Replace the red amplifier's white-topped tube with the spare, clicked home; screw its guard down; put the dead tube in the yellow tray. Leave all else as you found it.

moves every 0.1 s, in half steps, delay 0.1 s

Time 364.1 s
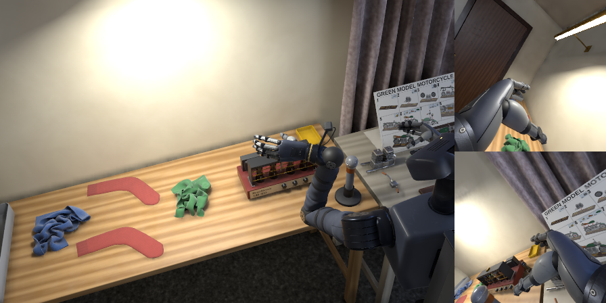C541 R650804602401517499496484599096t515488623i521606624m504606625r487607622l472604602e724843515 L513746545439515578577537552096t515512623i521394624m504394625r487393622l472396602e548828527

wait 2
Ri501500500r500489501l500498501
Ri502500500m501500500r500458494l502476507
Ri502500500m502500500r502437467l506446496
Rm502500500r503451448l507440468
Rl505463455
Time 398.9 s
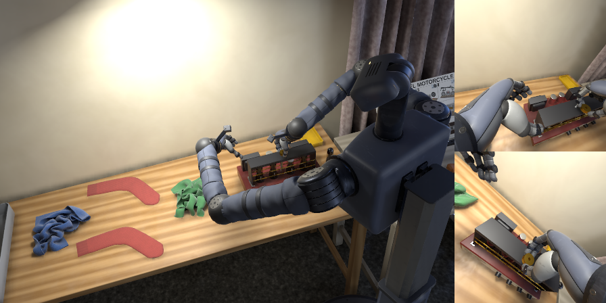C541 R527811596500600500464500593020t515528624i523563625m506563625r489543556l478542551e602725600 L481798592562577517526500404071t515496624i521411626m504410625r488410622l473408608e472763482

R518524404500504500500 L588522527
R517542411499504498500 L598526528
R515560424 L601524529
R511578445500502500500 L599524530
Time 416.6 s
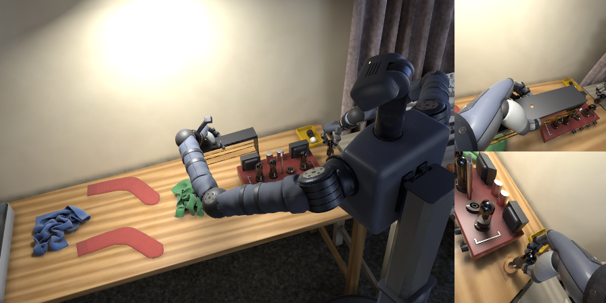C541 R582830630500600500428500570020t515529624i524564625m506565625r490541557l478541552e667742598 L465783588562577517526500404049t515485624i520420625m504422625r488426622l473422609e468755482

R500396500r500502499
R494398494t503530488
R473408486e500462504
R448424475
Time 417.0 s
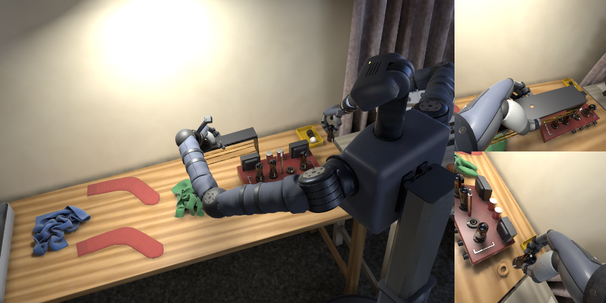C541 R581808629500600500428500570020t515529624i525563625m506565625r490543556l478542551e673732597 L465782588562577517526500404049t515485624i521420625m503422625r488426622l472421609e468755482

R426454465
R412480457
R407494453
R407498453
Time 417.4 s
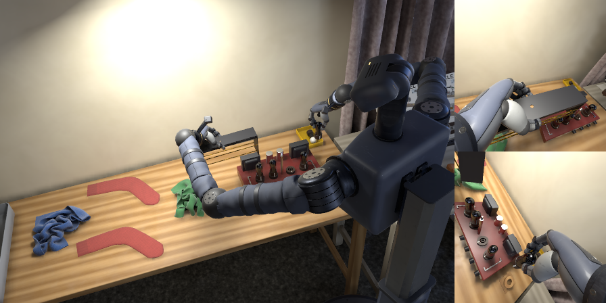C541 R564800621500600500428500570020t515529624i525563625m506565625r490543556l478542551e662729602 L465783588562577517526500404049t515485624i521420625m503422625r488426622l472421609e468755482

R407500453
R408500454e400506512
R416508456
R429518463
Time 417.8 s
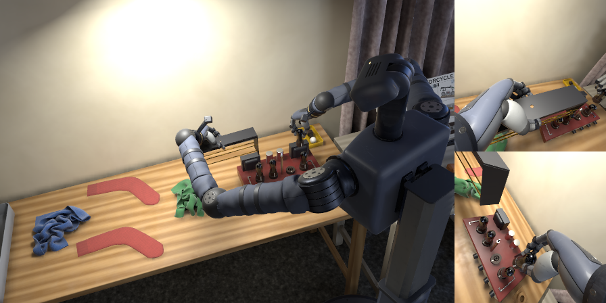C541 R541800610500600499428501570020t515529624i525563625m506565625r490543556l478542551e637732607 L465782588562577517526500404049t515485624i521420625m503422625r488426622l472421609e468755482

R456538477
R482552490501502502500
R498560497
R503562501 Ll501502500
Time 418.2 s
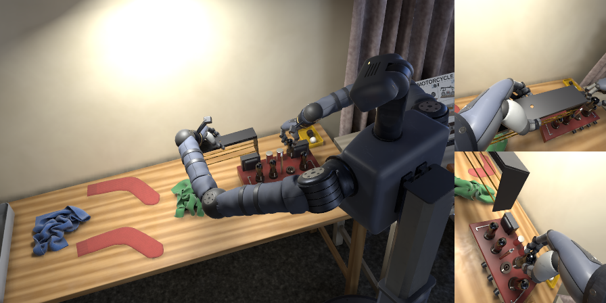C541 R535809607500600500429500570020t515529624i525563625m506565625r490543556l478542551e629737606 L464783588562577517526500404049t515485624i521420625m503422625r488426622l472421609e468755482

R502558499
R502550499
R501530497
R502510499
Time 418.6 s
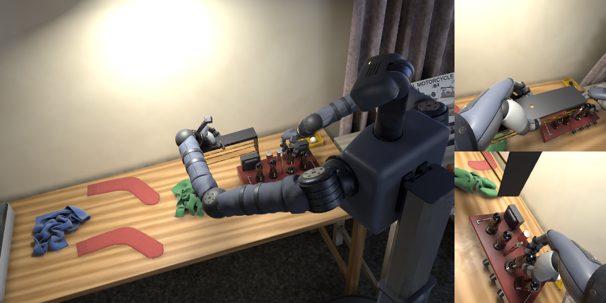C541 R535821607500600500429500570020t515529624i525563625m506565625r490543556l478542551e628744604 L465783588562577517526500404049t515485624i521420625m503422625r488426622l473422609e468755482

hold
hold
hold
hold
R498510497503498498500
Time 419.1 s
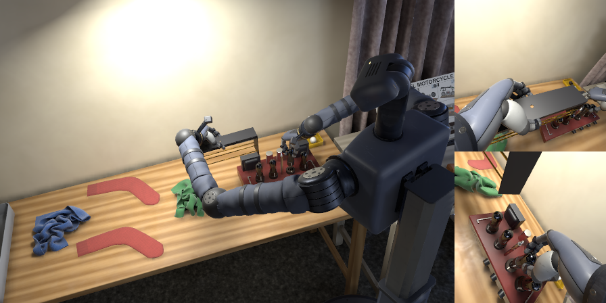C541 R535822607500600500429500570020t515529624i525563625m506565625r490543556l478542551e628745604 L465782588562577517526500404049t515485624i521420625m503422625r488426622l473422609e468755482

R499520494506496494500
R500520496
R500514500
R501514497
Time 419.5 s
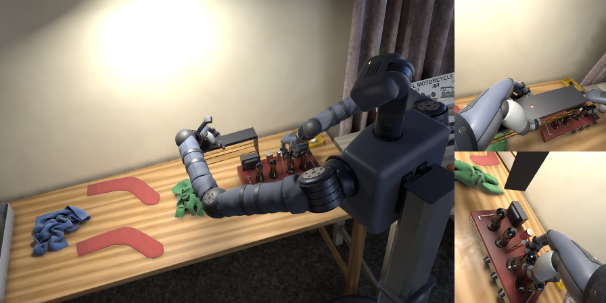C541 R535825607503600502428500569020t515529624i525563625m506565625r490543556l478542551e626746604 L465783588562577517526500404049t515485624i521420625m503422625r488426622l473422609e468755482

R501516497
R502514499
R500512500
hold
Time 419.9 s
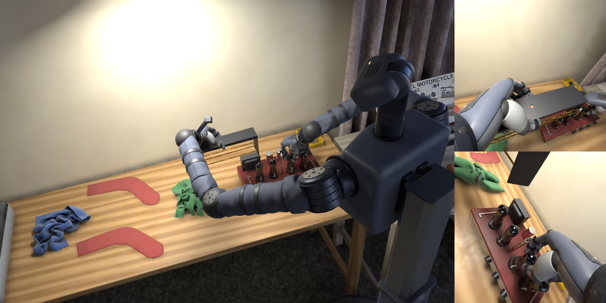C541 R535828607502600502428500569020t515529624i525563625m506565625r490543556l478542551e625748603 L465783588562577517526500404049t515485624i521420625m503422625r488426622l473422609e468755482

R502502499t504530488i496483493
hold
hold
R502504499t504532486i497482493
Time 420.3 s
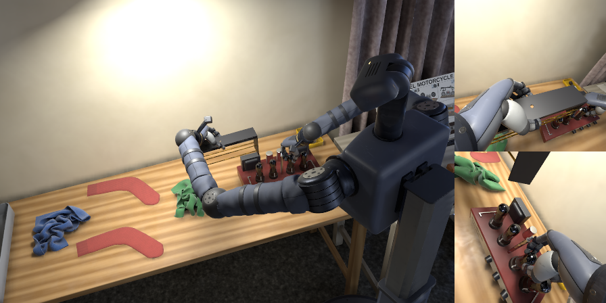C541 R535829607502600502428500569020t515529624i524563625m506564625r490543556l478542551e625749603 L465783588562577517526500404049t515485624i521420625m503422625r488426622l473422609e468755482

R502510499t504533486i497481493m500483492 Lm502508498l499501500
R502514499
R503516501t504535485m500482492
R503520501 Ll500502500
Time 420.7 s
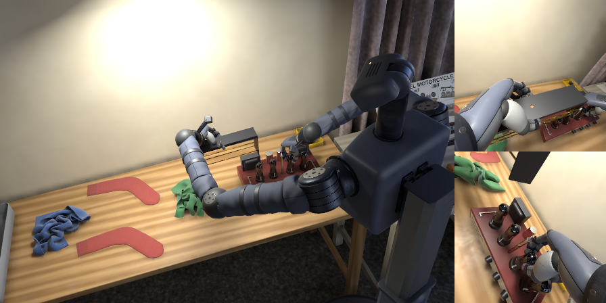C541 R535830607502600503428500569020t515529624i524563625m506564625r490543556l478542551e625749603 L465782587562577517526500404049t515485624i521420625m504422625r488426622l472422609e468755482

R503522501
hold
hold
R502512499
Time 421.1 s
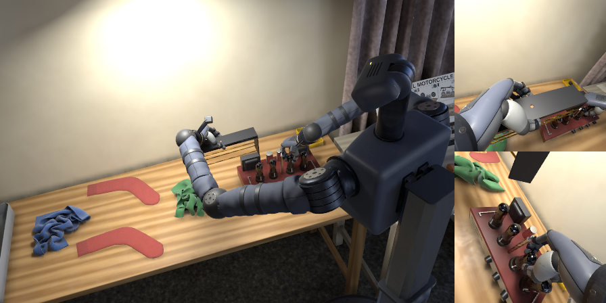C541 R535830607502600503428499569020t515528624i525562625m507564625r490543556l478542551e625749603 L465782587562577517526500404049t515485624i521420625m504422626r488426622l472423609e468755482

R502504499t504534485i496483494m498483493
R502498499
R502492499
Rt504533486
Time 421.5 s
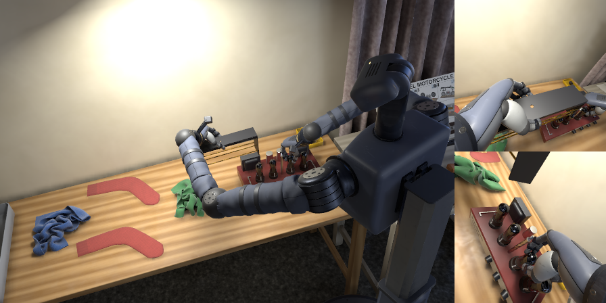C541 R535830607502600502428500569020t515529624i524563625m506565625r490543556l478542551e625749603 L465783588562577517526500404049t515485624i521420625m504422626r488426622l472423609e468755482

hold
Rt504532487i498483493m499484492
Rt503531488m499484493
Rt502523492i498488496m500488495
Rt501508498i498496499m501496499
R502496499t500499500i499501500m500501500
R502498499t500498500i499502500m500502500
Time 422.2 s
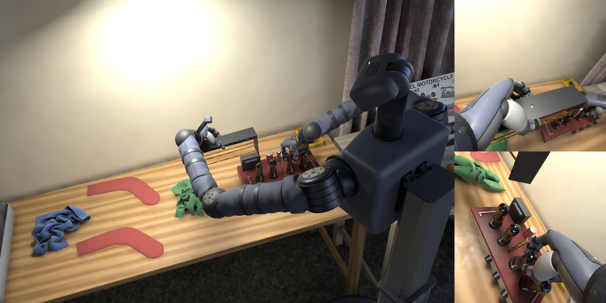C541 R535830607502600502428500569021t515528624i525563625m506565625r490543556l478542551e625749603 L465783588562577517526500404049t515485624i521420625m504422626r488426622l472423609e468755482

Rt500498500i499503500m500503500
Rt500497500i499504500m500504500
R502496499t500491500i500512500m500510500r500498504l501498502
R502472499t500492500i500510500m500508500r500499504l500499503 Lt502471493l501502500
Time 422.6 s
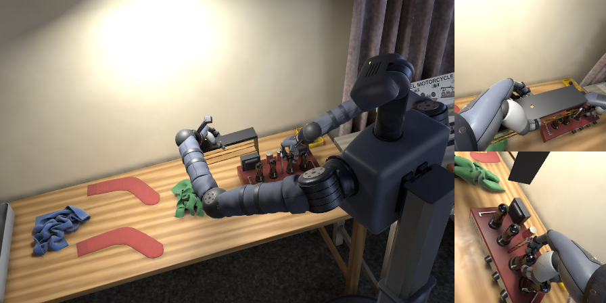C541 R535829607502600502428500569028t515525624i523567626m506568625r490543556l478542551e625749603 L465782588562577517526500404049t515485624i521420625m504422626r488426622l472423609e468755482

R501444497t500495500i500506500r500498507l500498506
R499428482
R499430463t500501500i500499500m500499500r499500503l500500503
R498454438500510500500r500500502l501500502
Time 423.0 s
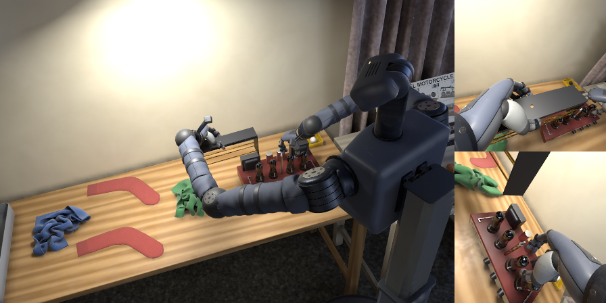C541 R535819605502600502428500569044t515517624i523576626m506576625r490540563l478539557e626743604 L465783588562577517526500404049t515485624i521420625m504422626r488426622l473423609e468755482

R496480419500520500500r500500502 L504496500
R495500417500528500500 L525496506
R496508426498534501500r500500501l500500501 L549496513498500501500
R497512432498538501500r500500501 L575496521
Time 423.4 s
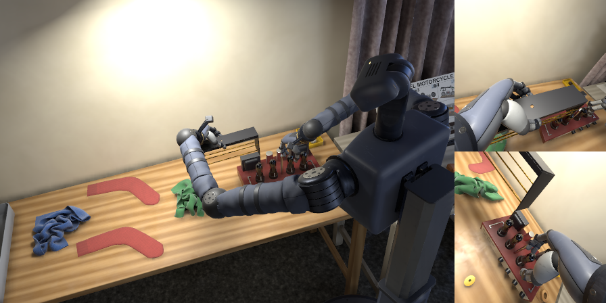C541 R534813590502600502437499578042t515518624i523576626m506575625r490540565l479539559e620744603 L467782588562577517526500404049t515485624i521420625m504422626r488426622l473423609e468755482

R498514434498538501500 L592494527498500501500
R498514434498538501500e435526469 L601494529
R498520438500538500500e430512467 L600494527
R497544448500536500500e441526463 L599494525498502501500
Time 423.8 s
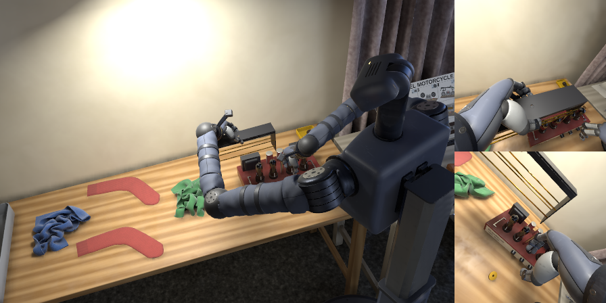C541 R533816575501600500462500593042t515518624i523576626m506575625r490540566l479539559e607751598 L486782594561577516526499404049t516485624i521420625m504422626r488426622l473423609e469757483

R497572463500534500500e461552458 L597492526
R500592481498528501500e479562457 L599492530498500501500
R502600496501520502500e492558463 L601496529498500501500
R503586501501512502500 L598506528e520504542
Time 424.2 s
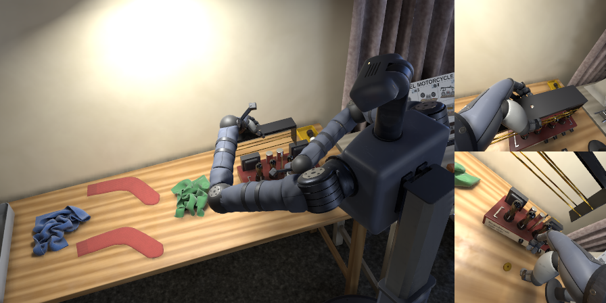C541 R532830567501600500487500599042t515518624i523576626m506575625r490540566l479539559e597761589 L507781599561578514526498403049t516485624i521420625m504422626r488426622l473423609e472758490

R502564499 L586524524498500501500
R499534498 L554554512
L521584504
R499500498 L503594501
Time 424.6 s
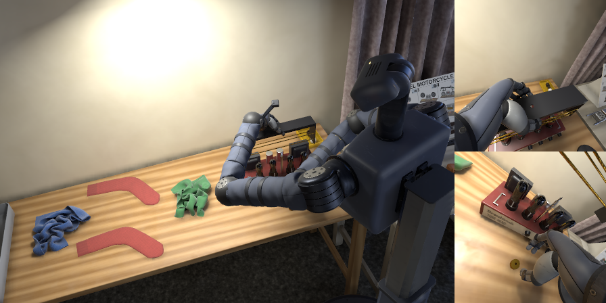C541 R532845567500600500492500600042t515518624i523576626m506575625r490540566l479539559e597768584 L525787604560579513526497403049t516485624i521420625m504422626r488426622l473423609e477761497

L499586498
L499570498
L502558499t502471493m500509497l499502500
L502550499e511514498
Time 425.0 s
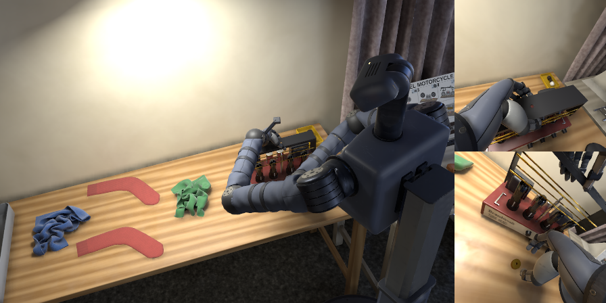C541 R532845567500600500492500600042t515518624i523576626m506575625r490540566l479539559e597768584 L525806604561578513526497403049t516485624i521420625m504422626r488426622l473423609e481769496

L499544498
L499526498
Ll500499500
L500498500
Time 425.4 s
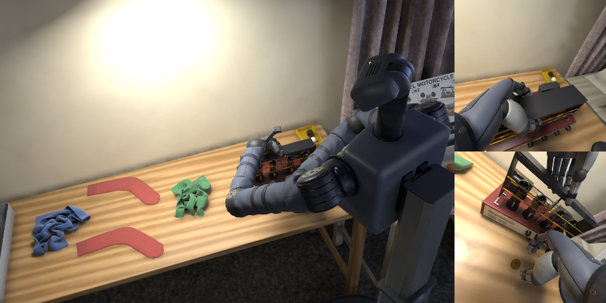C541 R532845567500600500492500600042t515518624i523576626m506575625r490540566l479539559e597768584 L525816604561578513526497403049t516485624i521420625m504422625r488426622l472424609e484772496

hold
Ll500502500
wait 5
R499500498
hold
hold
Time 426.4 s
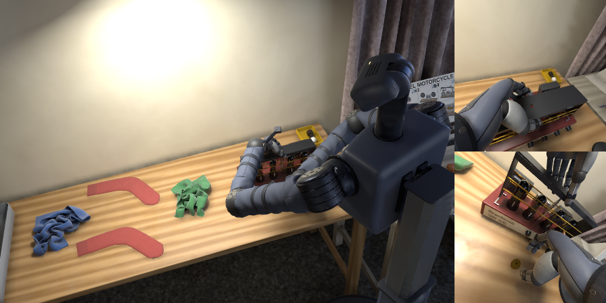C541 R532845567500600500492500600042t515518624i523576626m506575625r490540566l479539559e596768584 L525816604560578514526497403049t516485624i521420625m504422625r488426622l473424609e484772496

R502500499
L499502498502502499500
L497508499503504498500
L497514499503502498500
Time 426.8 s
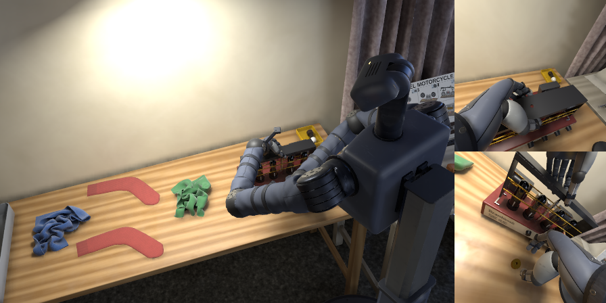C541 R532845567500600500492500600042t515518624i523576626m506575625r490540566l479539559e596768584 L525816604561578513525497403049t516485624i521420625m504422625r488426622l473424609e484772496

L499516498505502497500t500471492l499500501
L499514498507502496500
L500508500507500496500
hold
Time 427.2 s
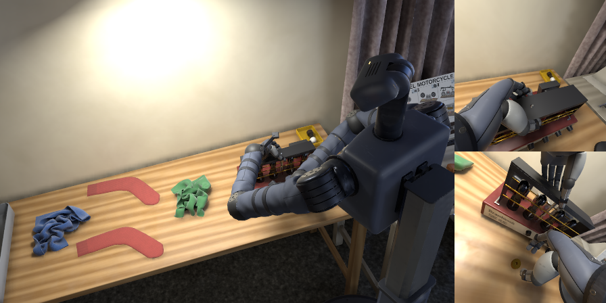C541 R532845567500600500492500600042t515518624i523576626m506575625r490540566l479539559e596768584 L525820604563576516523501403049t516485624i521420625m503422625r488426622l472423609e485774494

L502502499501498497500
L502502499498498497500
L501502497496498498500
L499500498496498498500
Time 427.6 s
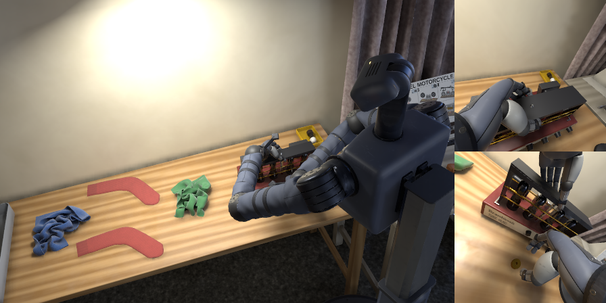C541 R532845567500600500492500600042t515518624i523576626m506575625r490540566l479539559e596768584 L525820604564575516524501403049t515485624i521420625m503422625r488426622l472422609e486775494

L499500498496498498500
L500500500496498498500
L500498500497498499500
hold
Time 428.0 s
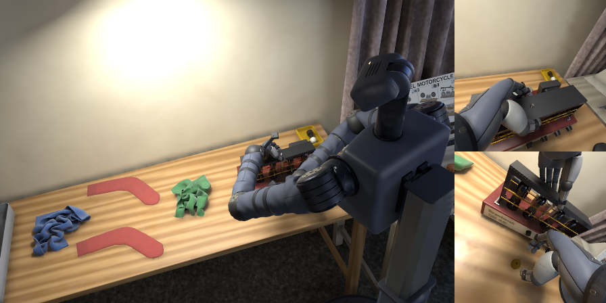C541 R532845567500600500492500600042t515518624i523576626m506575625r490540566l479539559e596768584 L525821604564575515526498403049t515485624i521420625m503422625r488426622l472422609e486775494

L499498498502500503500
L496500498503500505500
L496500498500500507500
L496500498497500506500t500471493m502508498l501501500
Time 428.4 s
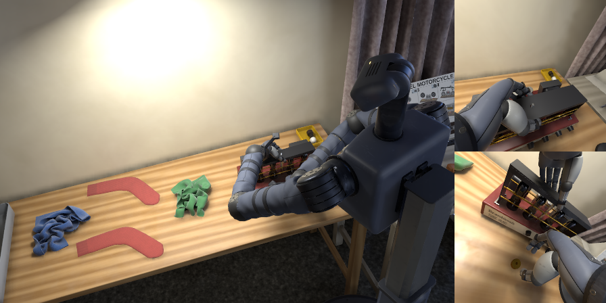C541 R532845567500600500492500600042t515518624i523576626m506575625r490540566l479539559e596768584 L525821604562577516525499403049t516485624i521420625m503422625r488426622l472422609e485775494

L497498499498502504500
L496498500497502502500
L496498500496502500500
L497498499496502500500
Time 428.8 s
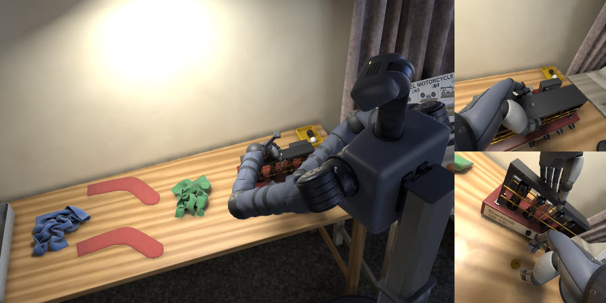C541 R532845567500600500492500600042t515518624i523576626m506575625r490540566l479539559e596768584 L525821604561578513524497403049t516485624i521420625m504422625r488426622l473422609e485774495

hold
hold
L496498498501500502500
L496500498504498502500
